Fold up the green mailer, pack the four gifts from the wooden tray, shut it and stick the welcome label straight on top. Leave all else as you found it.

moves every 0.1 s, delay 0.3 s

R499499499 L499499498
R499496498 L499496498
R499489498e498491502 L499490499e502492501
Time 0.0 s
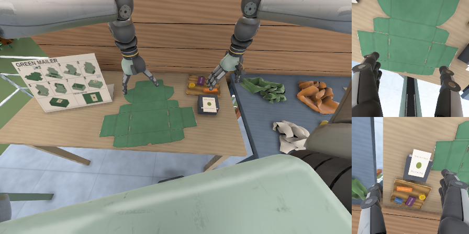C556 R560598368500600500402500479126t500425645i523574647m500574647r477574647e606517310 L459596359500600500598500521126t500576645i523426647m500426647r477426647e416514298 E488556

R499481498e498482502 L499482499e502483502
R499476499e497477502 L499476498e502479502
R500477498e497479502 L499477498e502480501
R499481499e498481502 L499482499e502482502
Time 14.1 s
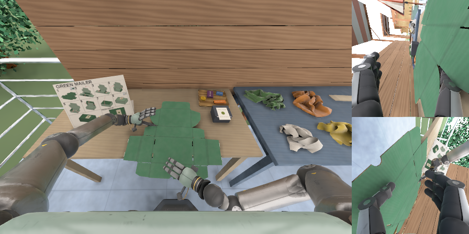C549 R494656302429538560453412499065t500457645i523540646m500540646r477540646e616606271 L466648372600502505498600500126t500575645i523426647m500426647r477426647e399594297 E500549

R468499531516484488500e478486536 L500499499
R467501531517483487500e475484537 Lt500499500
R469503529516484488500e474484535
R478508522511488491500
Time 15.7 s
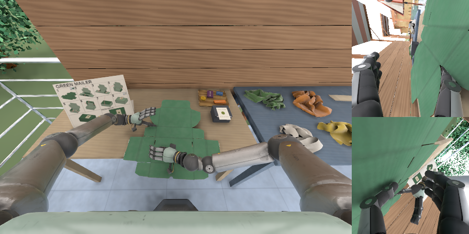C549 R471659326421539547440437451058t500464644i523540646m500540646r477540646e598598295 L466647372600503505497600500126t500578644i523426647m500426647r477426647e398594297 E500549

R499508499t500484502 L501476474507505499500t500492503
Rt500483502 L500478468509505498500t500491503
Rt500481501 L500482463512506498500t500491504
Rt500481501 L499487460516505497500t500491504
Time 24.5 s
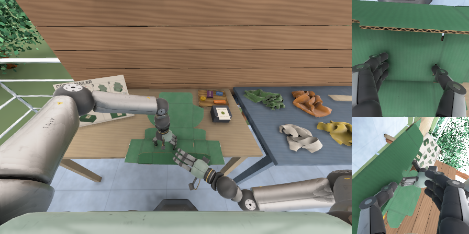C549 R507645311427523564454414479060t500462644i523540646m500540646r477540646e627596264 L485666337501600497400501505096t500558645i523445647m500444647r477441646e422560319 E500549

R522493465496501505500 Lr500504501
R530496465490503510500t500495500
R537500471485503513500t500496500e521470475
R544500482480502515500 Lr500504502
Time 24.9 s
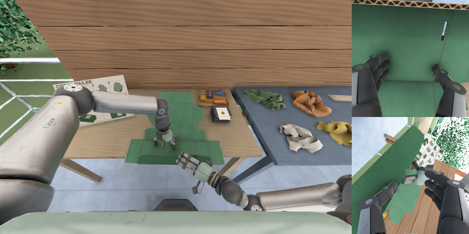C549 R510644306427522565455413479060t500461645i523540646m500540646r477540646e630594260 L485666336501600497400501505096t500558645i523445647m500444647r477442646e422560319 E500549

R549499493477500516500t500501500 Lr500505502
R552499498476498516500
R552499502475498516500 Lm500499500
R549500505474498516500 Lr500505502
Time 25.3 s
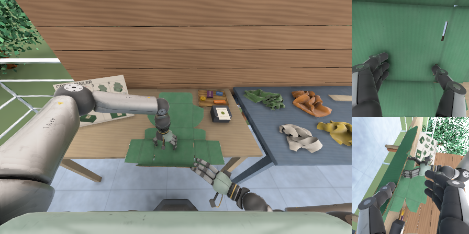C549 R528643294425523562474403505065t500457645i523540646m500540646r477540646e639581248 L485666337500600497400501505096t500558645i523445647m500445647r477442646e422560319 E500549

R539502510474499515500 Lr500506502
R525504518473502513500
R511507524473503511500
R505509526472504511500 Lr500507502
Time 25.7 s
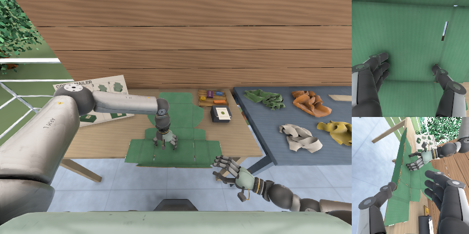C549 R550643295417525550497409541064t500458645i523540646m500540646r477540646e645560236 L485666337500600497400501505096t500558645i523445647m500445647r477442646e422560319 E500549

R503511525472505511500 Lm500498499
R503513523472505510500
R502514520473504510500
R501516518473504510500 Lm500500501r500507502
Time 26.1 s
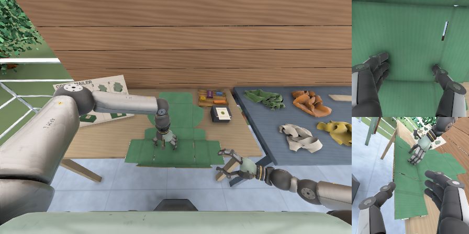C549 R556647305414529542514434574064t500458645i523540646m500540646r477540646e645560237 L485666337501600497400501505096t500558645i523445647m500445647r477443646e422560319 E500549

R500517515472505510500 Lm500501501
R499518512472505510500e494514521 Lr500508502
R499515508478504508500 Lm500501500
R499506504489502504500
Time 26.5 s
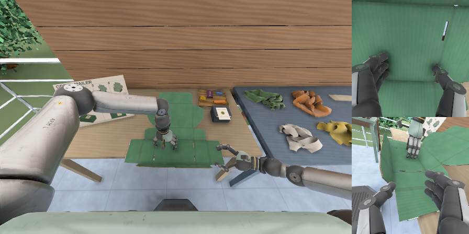C549 R557653313412531535525467591064t500458645i523540646m500540646r477540646e643566245 L485666337501600497400501505097t500558645i523445647m500443646r477443646e422560319 E500549

hold
R499500499
hold
Rt500498500i500503500m500503500r500503500
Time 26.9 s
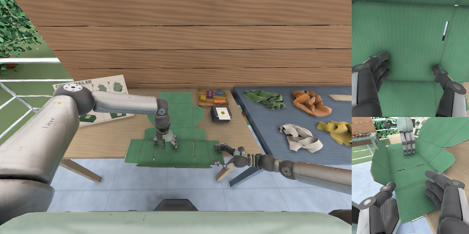C549 R556658316410531530532501595064t500458645i523540646m500540646r477540646e641570251 L485666336501600497400501505097t500558645i523445647m500444647r477443646e422560319 E500549

Rt500483501i500518501m500518501r500518501
Rt500461495i500540496m500540496r500540496
Rt500448484i500552486m500552486r500552486 Lr500508503
Rt500454480i500541484m500541484r500541484
Ri500526485m500526485r500526485
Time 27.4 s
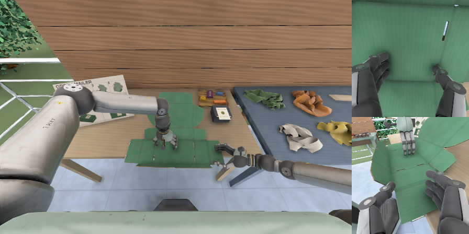C549 R556658317410531530532500595072t500455646i523544647m500544647r477544647e641570251 L485666336501600497400501505097t500558645i523445647m500444647r477443646e422560319 E500549

Rt500485489i500513491m500513491r500513491 Lr500509502
Rt500494495
Rt500494495
R498499500t500497496
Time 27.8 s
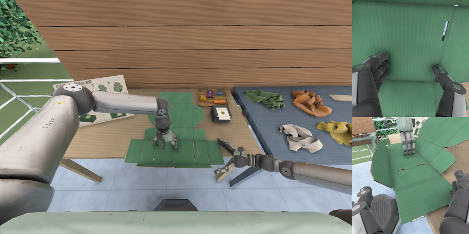C549 R556658317410531530532500595126t500404631i523596633m500596633r477596633e641570251 L485666337501600498400501505096t500558645i523445647m500444647r477443647e422560319 E500549

R486500507500499500500
R470501516500498499500t500500499 L496509495
R467501526500497498500
R474500533499498496500
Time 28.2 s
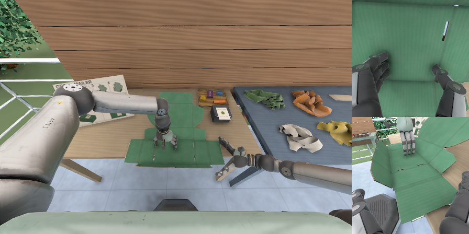C549 R556658317410531530532500595126t500398626i523602629m500602629r477602629e641571251 L485666337501600498400501505096t500558645i523445647m500444647r477444647e422560319 E500549

R483499538498498494500
R489499539498497493500t500499500 L496509495
R495498532498492494500e485497534
R500498522498486494500e484493535
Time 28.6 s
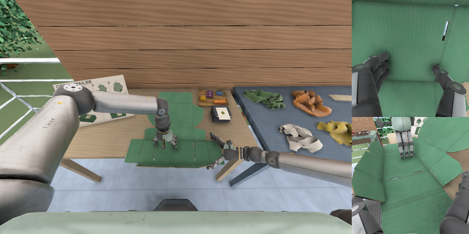C549 R545659327410533527528500596126t500398625i523602629m500602629r477602629e637576261 L485666337501600498400501505096t500558645i523445647m500444647r477444647e422560319 E500549

R503497514497480494500e481490536
R505497508496477495500e475489542
R502496506497477495500t500501501
R497497504497477496500
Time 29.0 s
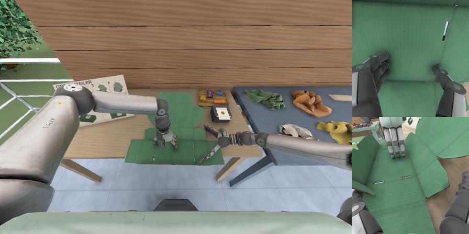C549 R542659339410541517519501598126t500396624i523602629m500602629r477602629e631575274 L485666337501600498400501505096t500558645i523445647m500444647r477444647e422560319 E500549

R489497503498479497500
R482498501499481498500
R482499494500484499500
R486500486501487501500
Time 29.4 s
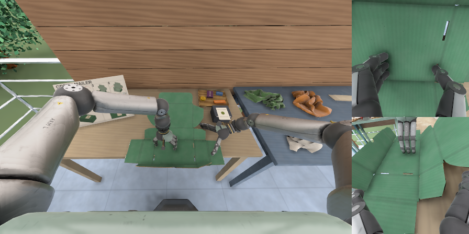C549 R543658343414548482482506598126t500397625i523602629m500602629r477602629e619570292 L485666336501600498400501506096t500558645i523445647m500444647r477444647e421560319 E500549

R492502477503490503500
R497504470503493505500
R499504470503497506500i500499500
R497503474502500506500
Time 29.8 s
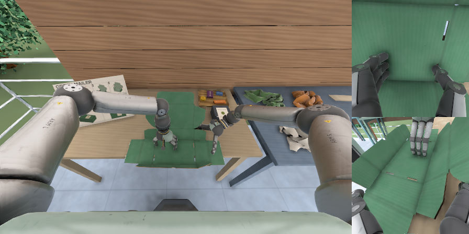C549 R538658340421549462460506591126t500397625i523603628m500602629r477602629e608568303 L485666336501600498400501506096t500558645i523445647m500444647r477444646e422560318 E500549

R493503480500506507500
R489503487499511507500
R487502491498514507500e519518475
R485500493497516507500i500502498
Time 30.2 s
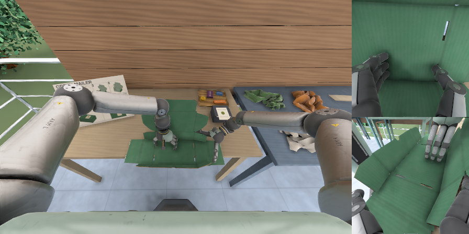C549 R536659329419544460455498589126t500397625i523601629m500603628r477602629e613569298 L485666336501600498400501506096t500558645i523445647m500444647r477444646e422560318 E500549

R484500495497517507500m500499500
R484500496497517507500i500503498
R484499498497515508500t500501500
R485498500497512509500i500502498
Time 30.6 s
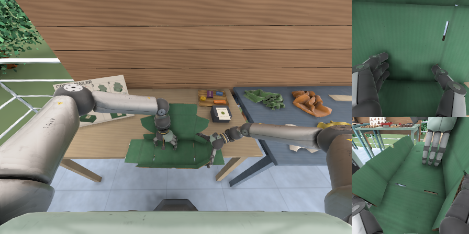C549 R532660326410535474470496595126t500397625i523601630m500603628r477602629e622576288 L485666336501600498400501506096t500558645i523445647m500444647r477444647e422560319 E500549

R487499502498509509500m500502498
R487499503498507510500m500503497
R488502504499505510500m500504497
R491506504499504508500m500503497 Lr500504502
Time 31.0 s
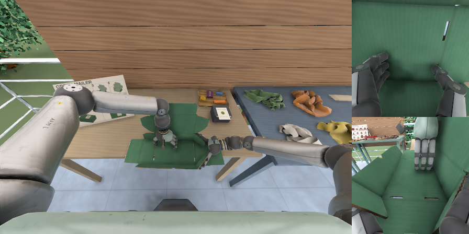C549 R525659326403522496495498600126t500398625i523604627m500600630r477602629e625585278 L485666336501600498400501506096t500558645i523445647m500444647r477444646e421560319 E500549

R493509503m500503498 Lr500503502
R495511502500502502500m500501499 Lr500502502
R497509501501502501500i500503497 Lr500501502
R498505501 Lr500500502
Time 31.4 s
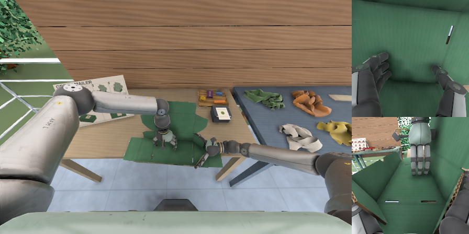C549 R522660327400509501501500600126t500397624i523601629m500601629r477602629e622592275 L485666336501600498400501506096t500558645i523445647m500444647r477448647e421560319 E500549

Ri500504497 Lr500500502
Lr500499502
Ri500502499m500499501r500499500
Ri500498501m500495503r500495503 Lr500498501
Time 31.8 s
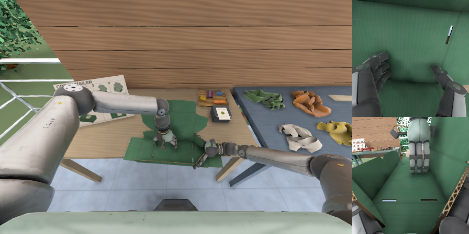C549 R522662328400509502502499600126t500398625i523601629m500601629r477602629e621595276 L485666337501600498400501506096t500558645i523445647m500444647r477447647e422560319 E500549

Ri500497502m500494503r500495503 Lr500498501
R499504501m500494503r500495503 Lr500497501
Rm500495503r500495503 Lr500497501
Rt500502502i500499501m500499501r500499500 Lr500496501
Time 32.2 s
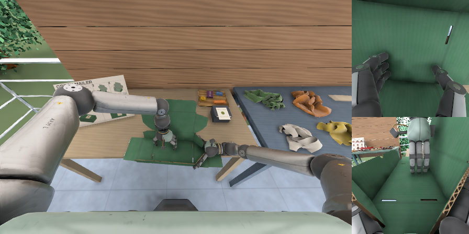C549 R522662328400509502502499600126t500398625i523604627m500600630r477600630e622594276 L485666337501600498400501506096t500558645i523445647m500444647r477447647e422560319 E500549

Rt500504504i500498502m500499501
Lr500496501
Rm500498501r500502499
L499508496r500495501
L499506495
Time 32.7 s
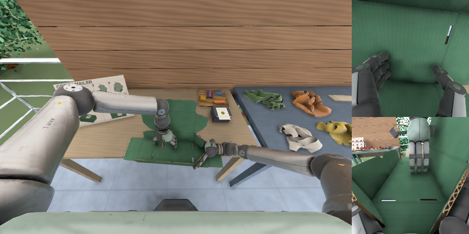C549 R522662328400509503503499600126t500397625i523601629m500594634r477595633e622594276 L485666337501600498400501506096t500558645i523445647m500444647r477446646e422560319 E500549

L498499493497501503500r500495501
L497489491498501501500r500495501
L491476492501496495500
L483466493503491489500r500502500
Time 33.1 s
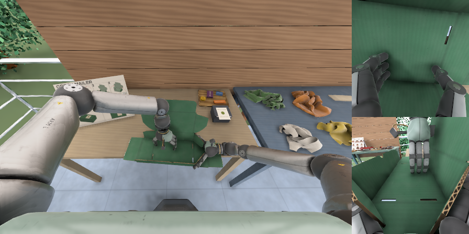C549 R522662328400509503502499600126t500398625i523601630m500593634r477596633e622594276 L484666337500600497400500505096t500558645i523445647m500444647r477445647e422560319 E500549

L475469493501486485500r500503499
Rr500499500 L473476494497482483500r500503499
L473485495493480483500
L474489496490480483500
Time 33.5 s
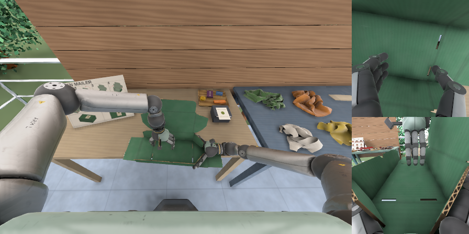C549 R521662327400509503503499600126t500398625i523601630m500593634r477596633e621594275 L480657333508600499400508499096t500558645i523444647m500444647r477441647e409556315 E500549

L474491497489480482500e456506461
R499504499r500502499 L474492497490479482500
L474493496490479483500
L474494495489480483500
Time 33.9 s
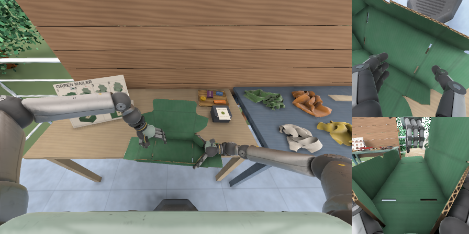C549 R522662327400509503503499600126t500398625i523601630m500593634r477595633e622594275 L470649331533594497410530469096t500558645i523444647m500444647r477444647e384558300 E500549

L474497495488481483500
Rm500499501r500499501 L474501493486482483500
L474507491484484484500
L474511490482485484500
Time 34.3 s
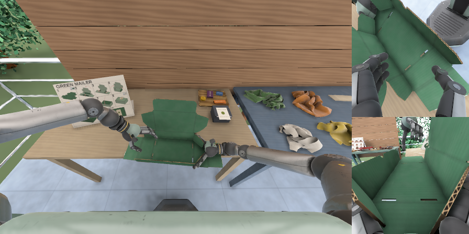C549 R522662327400509503503499600126t500398626i523601630m500593634r477597632e622594275 L459645330557582497434543438096t500558645i523444647m500444647r477444647e368560281 E500549

L474512488481485484500
L474512488482485484500
L475513488482486484500
L476514487481488484500
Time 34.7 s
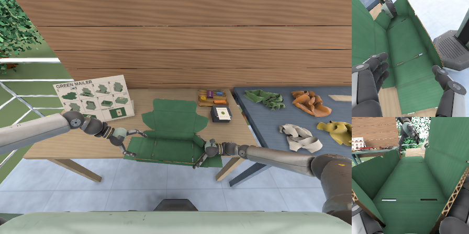C549 R522662328400509503503499600126t500398626i523601630m500594634r477596632e622594275 L448647326576565496464538415096t500558645i523444647m500444647r477444647e361564268 E500549

L485518483481493483500
L495523480482499483500
L501517486488501489500
L501506495495501496500
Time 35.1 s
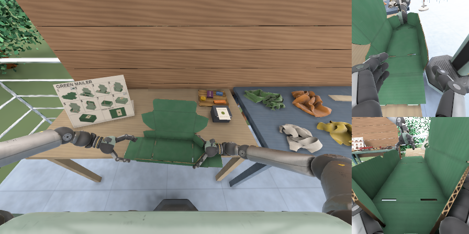C549 R522662328400509503503498600126t500398626i523601630m500594634r477596632e622594275 L437653321590544498490517402096t500558645i523444647m500444647r477444647e360568261 E500549

hold
hold
L518501504t500499500i500501500m500501500r500501500
L534502509500501500500t500496500i500504500m500504500r500505500e508508513
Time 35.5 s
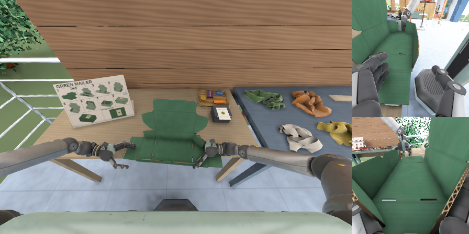C549 R522662327400509503503498600126t500398626i523601630m500594634r477596632e622594275 L436659315596527492492500400096t500558645i523444647m500444647r477444647e363575264 E500549

L532502518t500493500i500508500m500508500r500508500
R500505499 L523500527t500490500i500510500m500510500r500511500
L520500531t500491500i500505500m500505500r500505500
Rt500503502i500498502 L521500529t500501500i500505500m500505500r500505500
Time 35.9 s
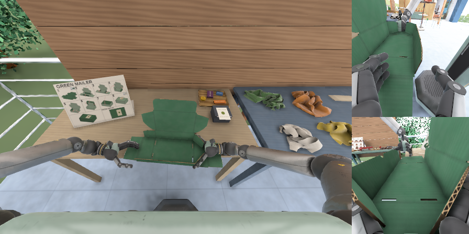C549 R522662328400509503503498600126t500398626i523601630m500594634r477597632e622594275 L443660317596527491491500400094t500557645i523446647m500445647r477445646e364577267 E500549

Ri500497502m500497501r500498501 L526499523t500501500i500501500m500501500r500501500
L532499516t500498500i500502500m500502500r500502500
L535499506t500498500
L532500498t500493500i500505500m500505500r500505500
